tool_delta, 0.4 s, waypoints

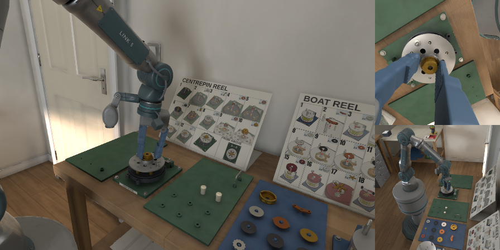R -116 343 598, -13 99 -2, -97 -14 -20, 34. Base. Camera 431, 3 37 93, 100 -7 0

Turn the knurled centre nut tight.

R501501500500500502499 B500500500
